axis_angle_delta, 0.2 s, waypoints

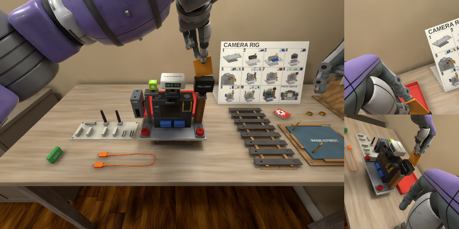R 388 -272 320, 0 0 -100, 76 64 0, 22, tips 15 21 124, 15 72 125, 6 43 74, -10 40 66. L 599 -85 304, 11 -27 -96, -99 -11 -9, 0, tips 14 -39 124, 26 -50 125, 5 -53 125, -10 -43 55. Base. Head 0 40. Camera 189 0 440, 77 0 -64, 0 -100 0

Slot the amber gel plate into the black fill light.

right position: 0.0 0.0 0.0; gripper: 2.2; thumb: 0.0 0.0 0.0; index: 0.0 0.0 0.0; middle: 0.0 0.0 0.0; ring: 0.0 0.0 0.0
left position: 0.0 -0.4 -0.3; rotation: 1.00 -0.08 0.00 6.4; thumb: 0.3 -2.5 -1.1; index: -0.6 1.3 -0.6; middle: 0.0 1.1 -0.6; ring: 0.0 0.0 0.0
base: 0.0 0.0 0.0
